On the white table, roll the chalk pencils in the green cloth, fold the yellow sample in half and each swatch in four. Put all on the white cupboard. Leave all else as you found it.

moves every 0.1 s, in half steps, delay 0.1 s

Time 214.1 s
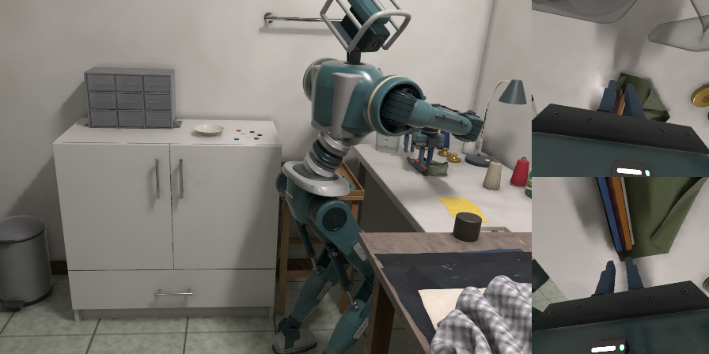C520 R663655711500600500600500507020e666595637 L660654761502600500600498507018e589585781

R500500502
hold
L500500500
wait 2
R500504500 L500504500
R500508498 L502508500
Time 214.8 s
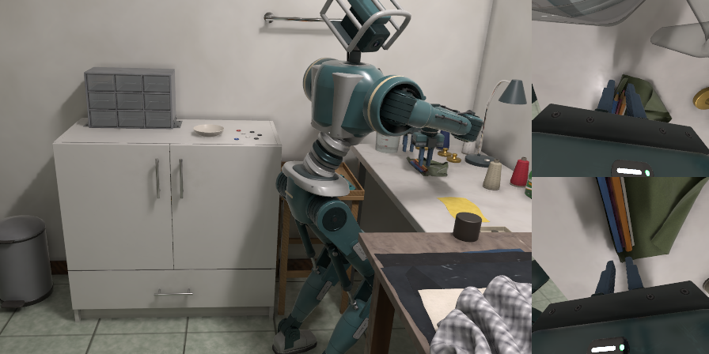C520 R663655712500600500600500507020e666595637 L659654761500600500600500507021e589585782

R502512498 L504514500
R504516500 L504516500
R504520500 L504520502
R502522500 L506522501
R504520500 L506520501
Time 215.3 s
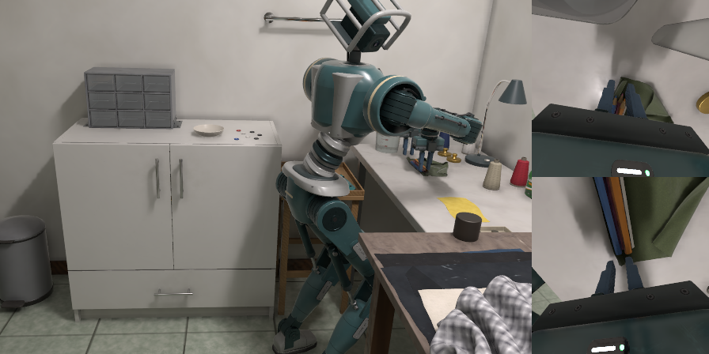C520 R664659711500600500600500507020e666597637 L660658761500600500600500507021e590586781

R504518500 L506518499
R502514500e498498502 L504514500
R500510500 L502508502
L500504502
hold
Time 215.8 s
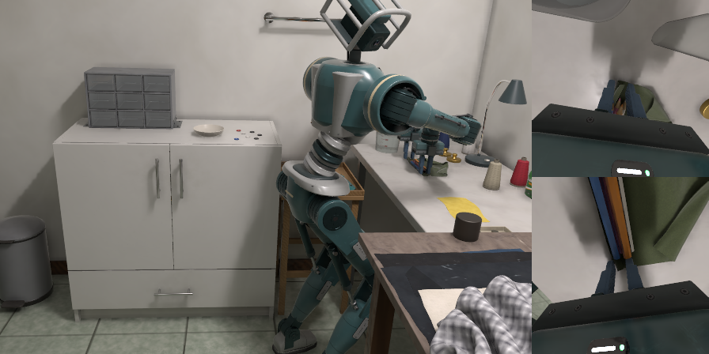C520 R664663711500600500600500507020e665598637 L661662761500600500600500507021e592588779

hold
hold
hold
R502500500500500500494 L500500500500500500493
hold
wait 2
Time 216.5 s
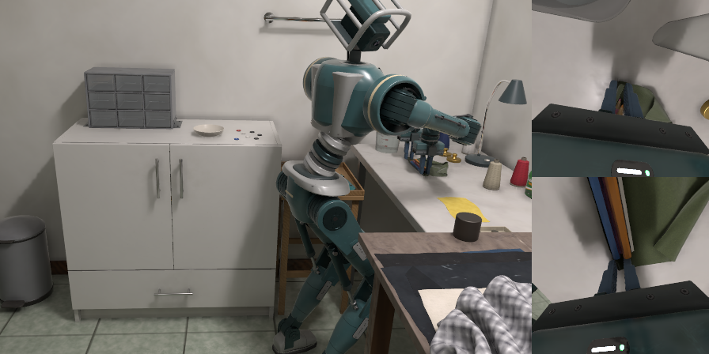C520 R665663711500600500600500507014e665598637 L661662761500600500600500507014e592588779

R500500500500500500495 L500500500500500500495
hold
R500500500500500500497 L500500500500500500497
hold
R500500500500500500497 L500500500500500500497
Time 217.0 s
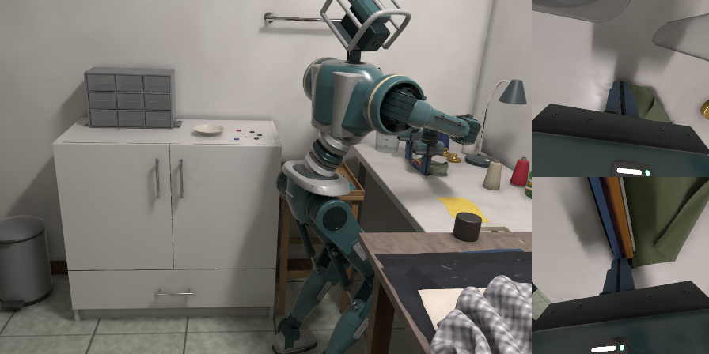C520 R665663711500600500600500507002e665598637 L661662761500600500600500507002e592588779

hold
hold
hold
R498500498 L498498500
R494498499 L494496499
R492496499 L490494499
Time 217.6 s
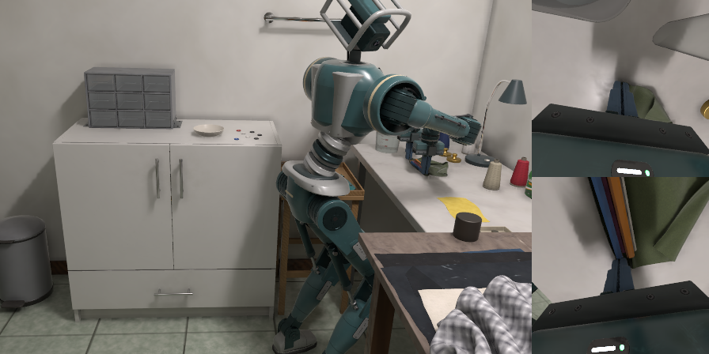C520 R664663711500600500600500507002e665598637 L661662761500600500600500507002e591588780

R490494499 L486494500
R488492497 L484494500
R488494497 L484494500
R488496499 L484494500
R486496500 L486496500
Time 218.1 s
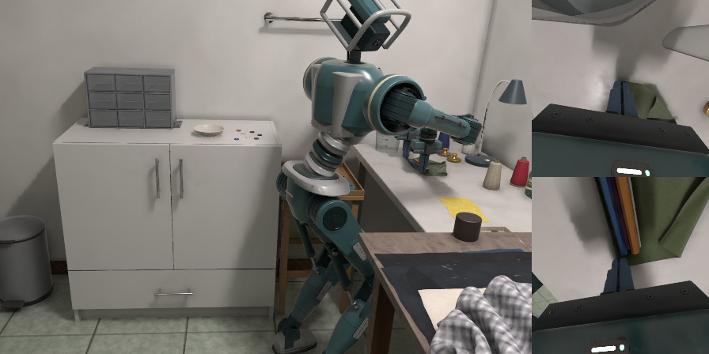C520 R662662711500600500600500507002e665598637 L658661761500600500600500507002e588587781

R484496500 L486496500
R484496498 L486496498
R484496498 L484496498
R486498498 L484498500
R484498498 L484498500
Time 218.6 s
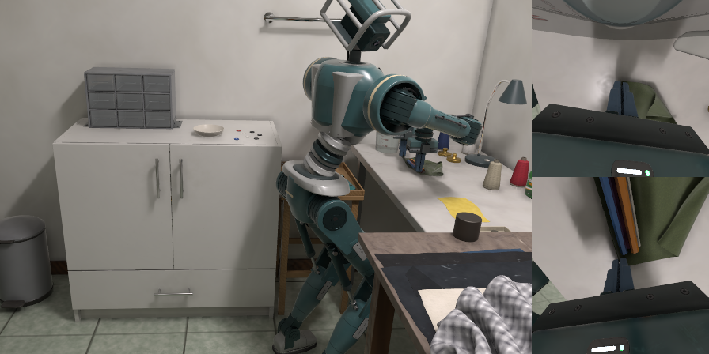C520 R658661711500600500600500507002e665598636 L653659760500600500600500507002e584586783

R484498498498500500500 L484498498
R484498498 L482498498
R482498500 L482498500
R480498498 L480498498
R478498499 L478498499
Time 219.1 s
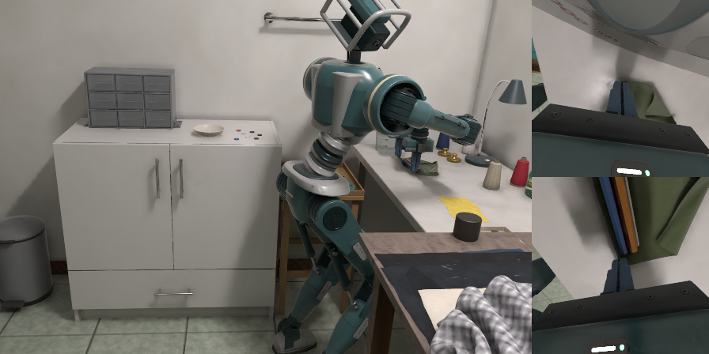C520 R653660710500600499600500507002e665598637 L649659760500600500600500507002e580586785

R478498499 L478498499
R478498499 L478498499
R477498497 L477498497
R477498497 L477498497
R480498498 L478500499500500502500
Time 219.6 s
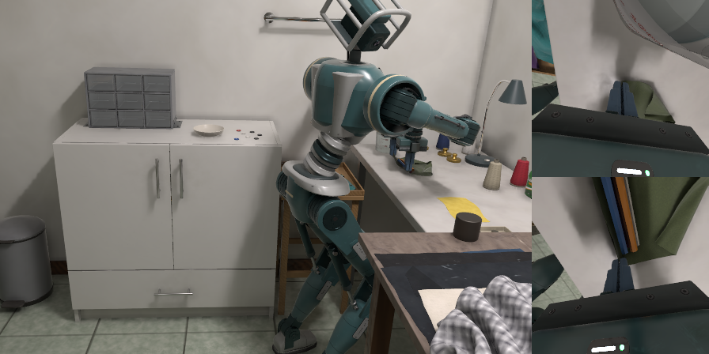C520 R647659710500600499600500507002e664599638 L643658760500600500600499507002e575585786

R480500498 L480500500
R484500500 L484500500
R486500500 L488498499
R490500499 L490498499
R494500499 L494500499
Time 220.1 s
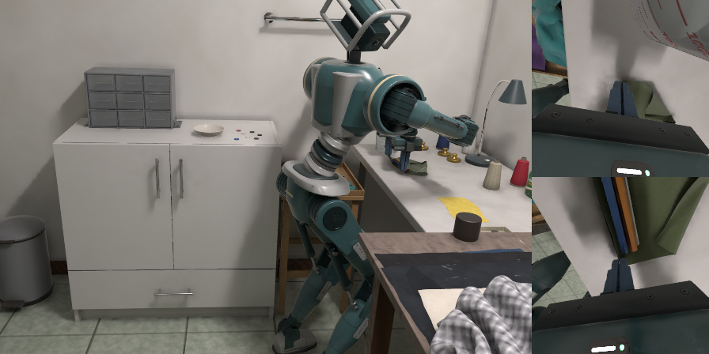C520 R642659709500600499600500507002e664600638 L638658760500600500600500507002e571584787

hold
R498500500
L500500500
hold
hold
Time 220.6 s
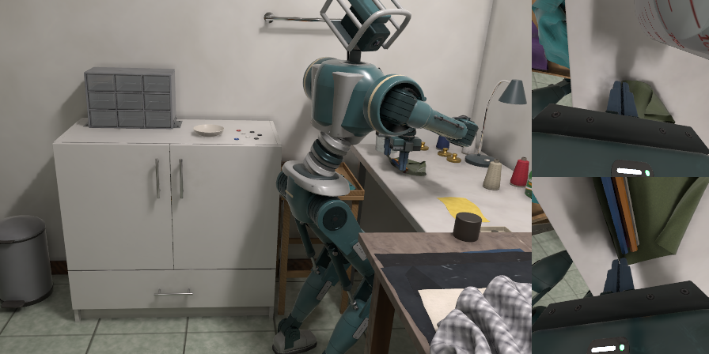C520 R641659709500600499600500507002e663600639 L637658759500600500600500507002e570584787

L498500500
R496502500 L496502500
R492504499 L492504499
R490506499 L490506499
R490506499 L490506499
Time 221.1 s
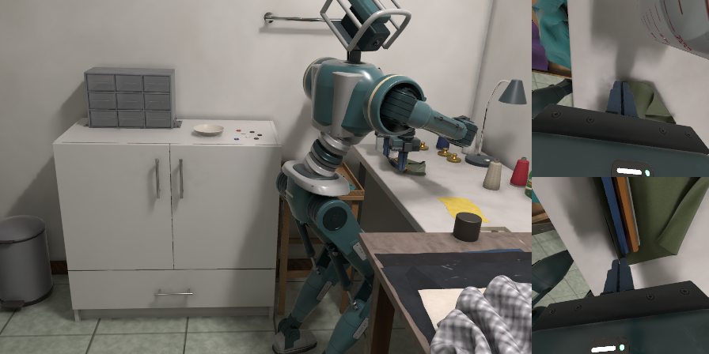C520 R640660709500600499600500507002e663600639 L636659759500600500600500507002e570584787

R490506499 L490506499
R492508499 L490508499
R492508499 L492508499
R492506499 L492506499
R494504499 L494506501
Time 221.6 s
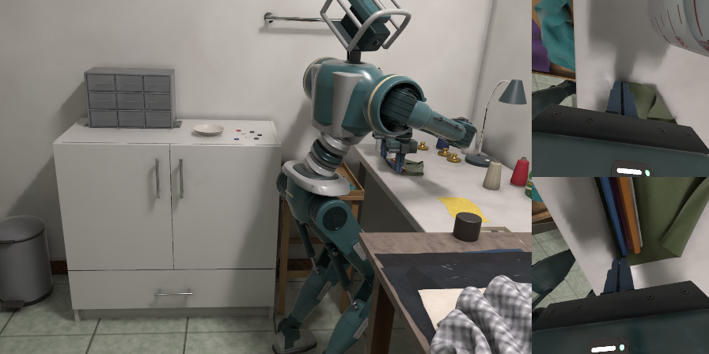C520 R637662709500600499600500507002e662602639 L633661759500600500600500507002e568585788

R494506501 L494506501
R494506501 L494506499
R496506498 L494504499
R496504498 L496504500
R498504500 L498504500
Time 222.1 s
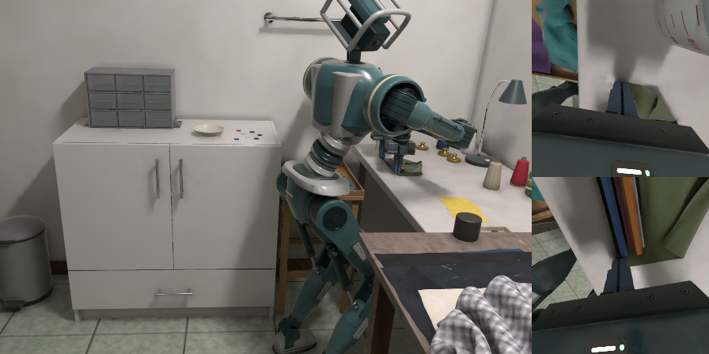C520 R636663709500600499600500507002e662603640 L631662759500600500600500507002e566585788

hold
hold
hold
R500502500500500500510 L500500500500500500510
hold
hold
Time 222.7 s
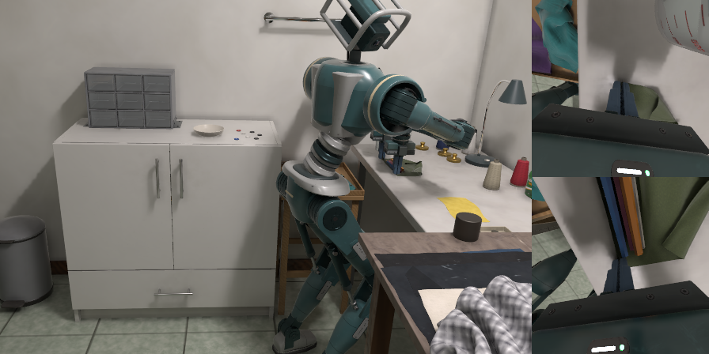C520 R635663709500600500600500507005e662603640 L631662759500600500600500507007e566585788

hold
hold
hold
R500488500 L500492500
R500478498e506482503 L500482500
R500472500 L500472500
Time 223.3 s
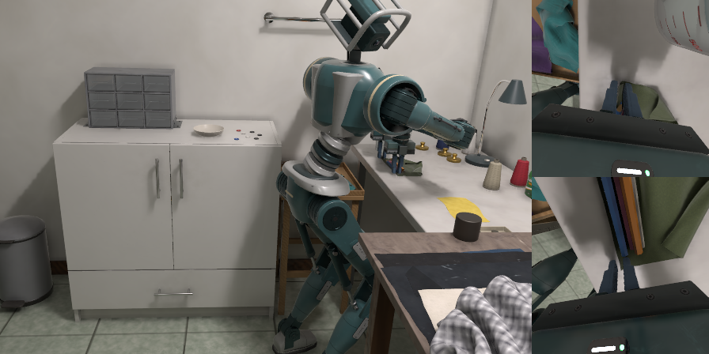C520 R635662709500600500600500507012e662603640 L631661759500600500600500507012e566585788

R500474500500502500500 L500470500500500500503
R504480502500508500500 L502472502500500500503e498486502
R511490505500516500503 L505474505e500484502
R519494508500520500500 L507476509
R525494511500522500505 L510478513500500500503
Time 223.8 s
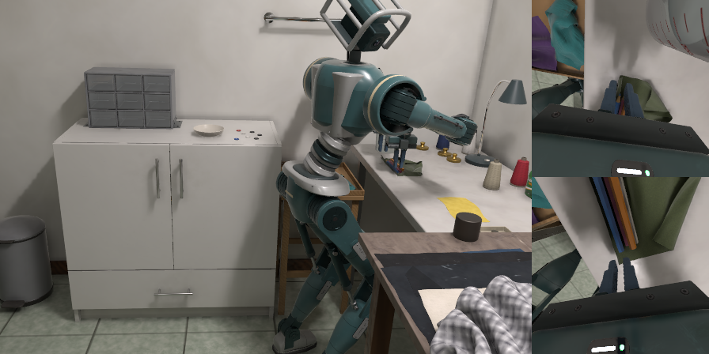C520 R637657710500600500600500499015e663599640 L632654760500600500600500507015e565582788

R534496514500522500500 L514478514
R538496516500520500500 L514478516
R540496517500520500500 L514480514
R540496517500520500500 L512484513500500500504
R540498517500520498500 L509490509
